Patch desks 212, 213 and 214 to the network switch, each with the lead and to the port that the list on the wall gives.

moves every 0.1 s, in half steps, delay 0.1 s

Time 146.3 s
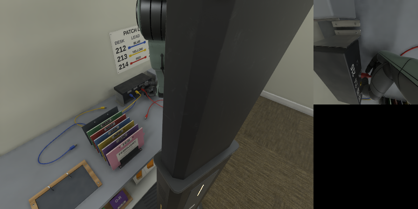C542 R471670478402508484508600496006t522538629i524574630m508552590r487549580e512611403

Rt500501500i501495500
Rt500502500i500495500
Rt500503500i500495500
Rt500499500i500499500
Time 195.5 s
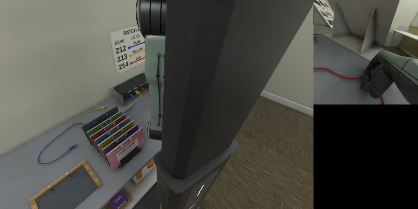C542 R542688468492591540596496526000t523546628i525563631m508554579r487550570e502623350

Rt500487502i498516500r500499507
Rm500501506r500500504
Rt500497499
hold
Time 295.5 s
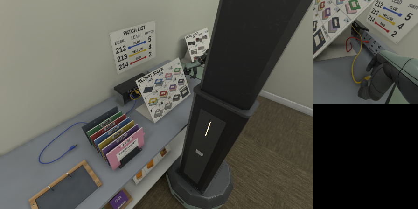C542 R567678533486599491403489523019t522530629i523583631m508552590r487548580e608628451

R507500499486562504500
R507500499486562504500
R506498501488562505500
R507498499489562508500
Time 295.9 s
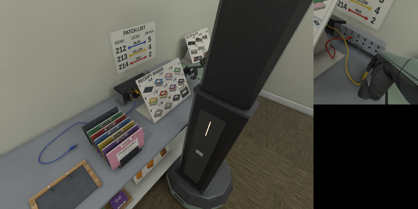C542 R568678532478597488426492567019t522530629i523583631m508552590r487548580e608632439

R510500499490560510500
R511500497491560511500
R511498492492562514500
R514498487495562518500
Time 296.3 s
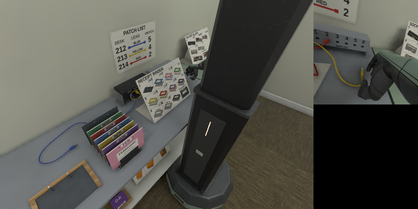C542 R570677532465594493466494594019t522530629i523583631m508552590r487548580e608634426

R514496483496560519500
R514496478496556519500
R512496479499546518500
R510496483501534514500
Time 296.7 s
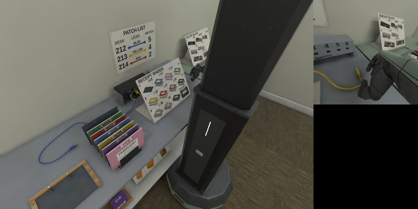C542 R573676529452587509511496599019t522530629i523583631m508552590r487548580e609634410

R506498490500520509500
hold
hold
hold
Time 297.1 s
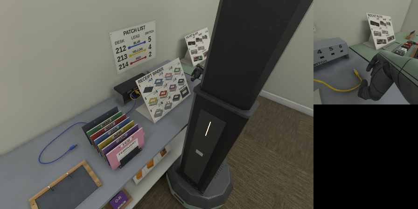C542 R573675527449585515524497597019t522530629i523583631m508552590r487548580e610634403

hold
R497502501t500499500
R486510513500502500500i500499500
R472518526501506498500t500502499i500497499m500500499r500500499
R459526537499510497500t500501500i500499500m500501500r500500501
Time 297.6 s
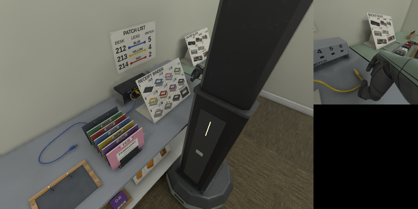C542 R572676529449585516524497597019t522529629i523582631m508552590r487548580e610634404

R453532543498510499500t500501500m500500501r500500501
R464538532501508498500i500501500m500500501
R480538519
R493532505500502500500
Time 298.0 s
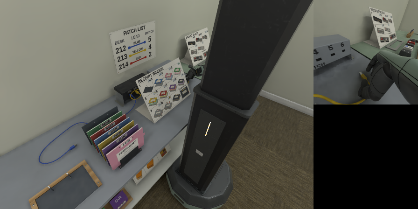C542 R563684537452585519530496595017t522530628i523582630m508552590r487548580e610634414

R500526500
hold
R500508500
R500506500t499500501
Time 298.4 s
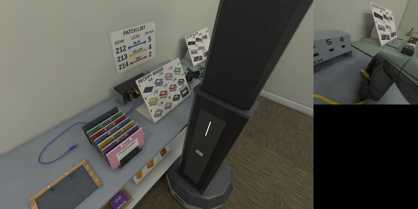C542 R562688538451585519531496595017t523531628i523582630m508552590r487548580e609634415

hold
Rt498499501
Rt498499501
hold
Rt498499502
Rt498501501i500499500
Rt499504501i501495500
Rt499505500i500495500
Ri500495500
Ri500495500
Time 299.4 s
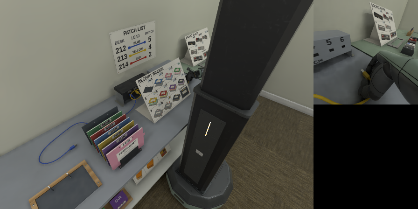C542 R562688538451585519531497595013t524533628i523578630m508552590r487548580e609634415

Ri501495500
Rt499502501i501495500
Rt499503501i501495500
Rt498504500i500495500
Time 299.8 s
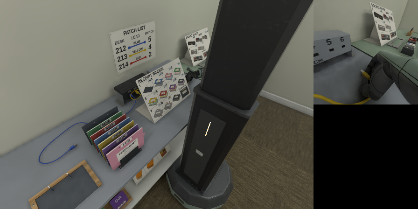C542 R562688538452585519531497595007t524536628i524572630m508552590r487548580e609634415

Rt498504500i500495500
Rt499502499i501497498m500500499r500500499
Rt500510496i502490494m500500497r500500497
Rt501518491i504483489m500499496r500500496
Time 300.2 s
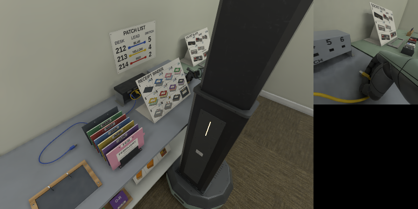C542 R562688538452585519531496595003t524539628i524568631m508552590r487548580e609634415

Rt502521490i504481488m500500496r500500496
Rt502521490i504481488m500500496r500500496
Ri504480488m500500496r500500497
Rt502521489m500500496r500500497
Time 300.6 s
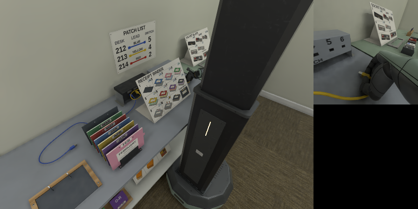C542 R562689538452585519531496595000t523540627i525567630m508552585r487549575e609634415

Rt502522489i504479487m500500496r500501497
hold
Ri504479486m500500496r500501497
hold
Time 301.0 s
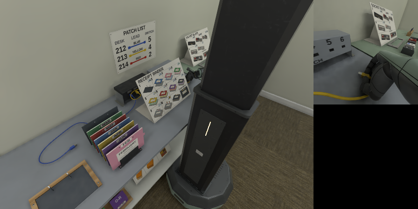C542 R562688538452585519531496595000t523540628i525566631m508552580r487549571e609634415

Rt502523488m500501497r500501497
hold
hold
Rm500501499r500501499
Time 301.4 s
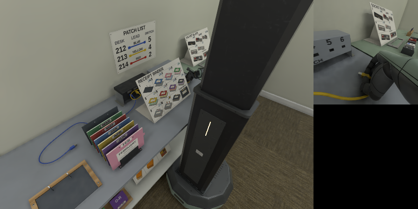C542 R562688538452585519531496595000t523541628i525566631m508553576r487551568e609634415

hold
hold
hold
hold
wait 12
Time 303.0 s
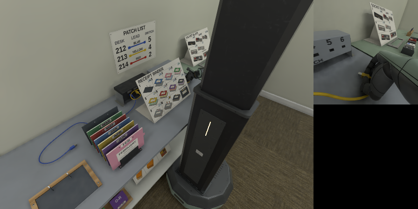C542 R562688538452585519531496595001t523541628i525566631m508554575r487551567e609634415

hold
hold
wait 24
R501486503
R499464506496500503500
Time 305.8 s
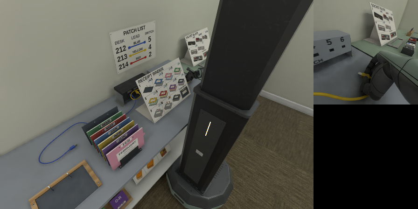C542 R562688538452585519531497595000t522541628i525567631m508554575r487551567e609634415

R490454506482504511500t503521489i504479486
R479460500464508519500t503517492i503482489m500500499r500501499
R474472497456510526500t503515493i503484490
R475482495452510528500t504517491i503482488
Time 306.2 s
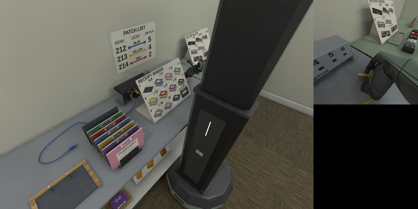C542 R559679538443582507535517592000t521542628i526567632m508554575r487552567e608634420

R476488493449510529500t504519490i503480486m500500501r500500501
R474488493449510529500t504522489i504478485
R474488493449510529500t505523488i505477484
R474490490449510529500i504477484
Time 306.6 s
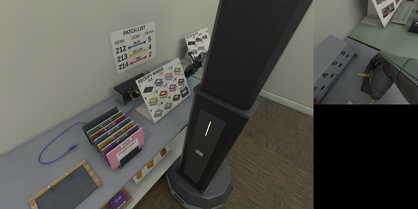C542 R552676536425565485534557575000t521542628i525567632m508554575r487552567e605633433

R474490490449510529500
R475492491449510529500
R475492491449510529500
R475492488452510528500
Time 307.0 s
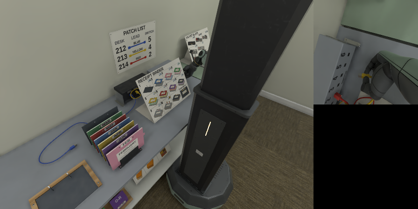C542 R546673533411537472522586545000t520542628i525567632m508554575r487552567e604630445

R475492488453512526500
R475492488456510526500
R481494489465506522500
R488496493476506514500
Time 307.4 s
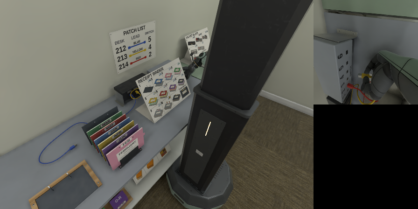C542 R539670531404508472505599512000t520542628i525567632m508554575r487552567e604628453

R495498497487504507500t505521489i505478485
Rt504517492i503482488m500500499r500500499
Rt504512494i503486491m500501498r500500498
Rt503511495i502488492m500500499r500500499
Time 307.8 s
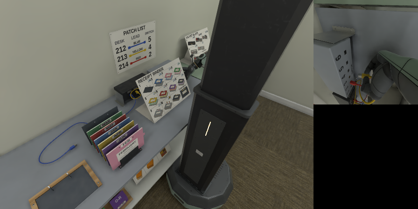C542 R538669530404501474500600504000t520542628i525567632m508554575r487552567e604627455

hold
R500500500m500500501r500500501
hold
hold
R483502509494500494500
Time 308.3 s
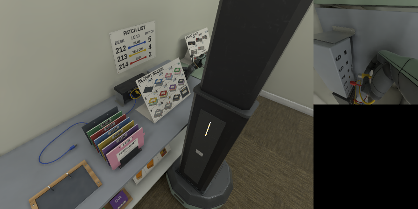C542 R538669530404501474500600504000t520542628i524567632m508555575r487552567e604627455

R464504519489502487500
R460504521487502486500i503487492
R467504518487502486500
R481502510
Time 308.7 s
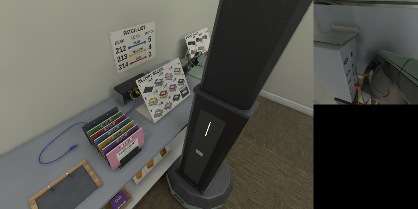C542 R531670534404507474508600495000t520542628i525567632m508555575r487552567e601624461

R495498502497500496500t503513494i501486491m500499501
Rt503511495i500488492
Ri499488493
R500502500
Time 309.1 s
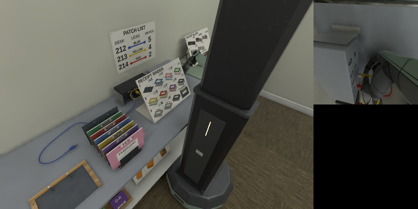C542 R530670535404509474511599493000t521541628i525566632m508554576r487552567e599622464

hold
hold
hold
hold
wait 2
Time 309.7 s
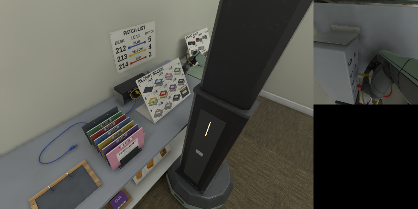C542 R530670535404509474511599493000t521541628i524566632m508554576r487552567e599622464

hold
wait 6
R498500503507510508500
R497500505514520517500
R498500503514522517500t503512494i503487492
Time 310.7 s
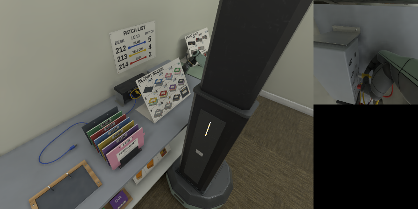C542 R530670535403507477509599495000t521541628i524566632m508554576r487552567e600623462

R496502503513518514500t503515493i503485490
R496502503508510507500t503517492i503483489
R496502503t503519491i501482488
R495502502500502500500t503515493i501485490m500501499
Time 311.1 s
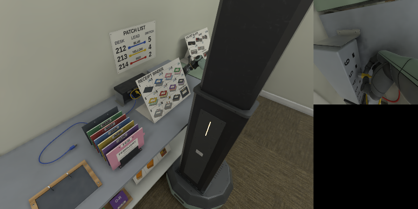C542 R529670537401500490499600503000t521541628i526566632m508554576r487552567e602627454

R494504499t504511495i502488492
R495504497t504512495i502487492
R494504499t504514493i503485490
R497504498498498499500t504511495i503488492
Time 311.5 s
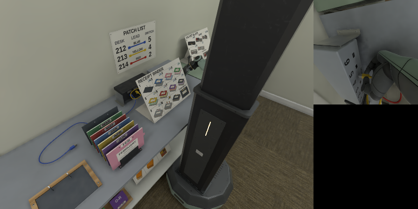C542 R528671537400500491499600504000t520541628i524567632m508555575r487552567e602627453

R497502498497494496500
R499498502495488488500t504513494i503486491
R501494507490482481500t503516493i501484490m500499501
R501494510486478481500t503518492i503482489
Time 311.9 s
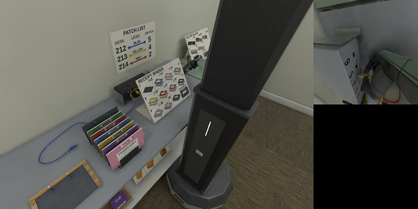C542 R528671536401503486503600502000t521541628i525566632m508555575r487552567e601626456

R501492510483476486500t504520490i504481487
R501492510479478493500t505522488i504479485
R499494511476482498500t505523487i504478484
R498496508488494500500
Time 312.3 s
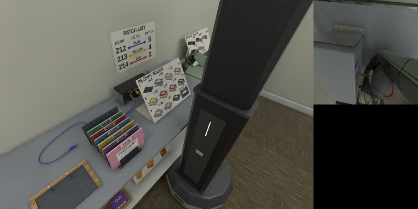C542 R528670537405510469513599490000t520541628i525566632m508554576r487552567e597618471

R497498505507508504500
R496498503514514503500
R494498503515512502500
R495498504511506501500
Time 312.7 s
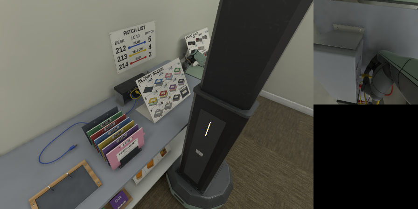C542 R528670537405508471511599489000t520542628i525566632m508554576r487552567e598618471

R498498503503502502500
hold
R498496503
hold
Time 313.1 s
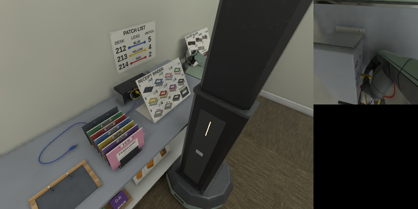C542 R528670538404508474511599493000t520542628i525566632m508554576r487552567e598620467

hold
R494498503
R489496503
R487494507
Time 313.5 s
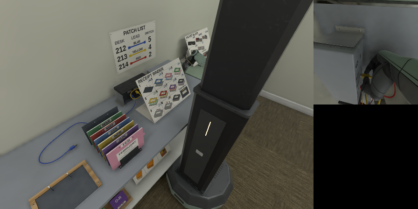C542 R527670538404508474511599493000t519542628i525566632m508554576r487552567e598620468

R487494511
R486492513
R486492513
R488492514
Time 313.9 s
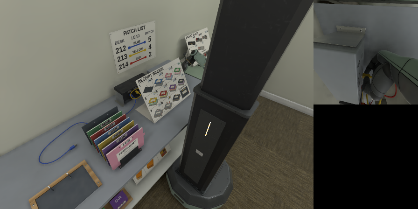C542 R526670539404508475511599493000t519542628i525567632m508554576r487552567e597619468

R493490512
R493488512
R492488514
R491488511
